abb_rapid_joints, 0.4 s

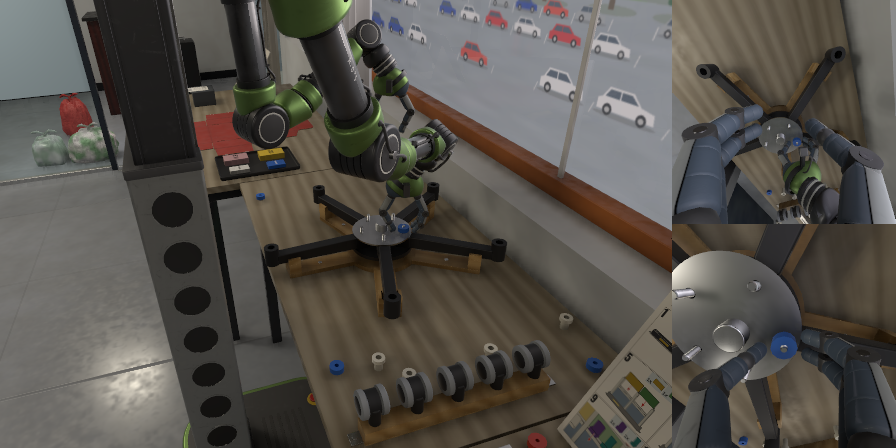R joints -39 21 59 33 -103 59, 408 112 96, 0 -3 -100, 95 -32 1, 37, tips 0 -28 145, 12 27 146, -12 27 147. L joints 21 -4 125 30 -92 138, 448 301 292, 0 0 -100, 86 -51 0, 47, tips 0 32 146, 12 -31 146, -12 -32 146. Torso joints 727. Base. Camera -81 -875 740, 26 83 -50, 95 -32 -3
T_ROB_R: MoveAbsJ [-38.7,21.4,59.3,32.6,-103.0,59.0], vmax, fine, tool0;
T_ROB_R: g_MoveTo 37.4;
T_ROB_R: Set_thumb [0.0,-27.9,145.5];
T_ROB_R: Set_index [11.5,26.6,146.1];
T_ROB_R: Set_middle [-11.5,26.7,146.8];
T_ROB_L: MoveAbsJ [20.6,-3.9,124.8,30.1,-92.5,138.0], vmax, fine, tool0;
T_ROB_L: g_MoveTo 46.6;
T_ROB_L: Set_thumb [0.0,32.2,145.7];
T_ROB_L: Set_index [11.5,-31.2,146.3];
T_ROB_L: Set_middle [-11.5,-31.7,146.2];
Set_torso [727.5];
Set_base [0.0,0.0,0.0];

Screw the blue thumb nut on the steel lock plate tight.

T_ROB_R: MoveAbsJ [-38.8,21.4,59.2,32.6,-103.0,59.1], vmax, fine, tool0;
T_ROB_R: g_MoveTo 15.3;
T_ROB_R: Set_thumb [0.0,-18.3,145.4];
T_ROB_R: Set_index [11.5,18.3,146.7];
T_ROB_R: Set_middle [-11.5,17.1,146.7];
T_ROB_L: Set_thumb [0.0,31.9,145.7];
T_ROB_L: Set_index [11.5,-31.3,146.2];
T_ROB_L: Set_middle [-11.5,-32.2,146.2];
Set_base [0.1,-0.2,0.0];
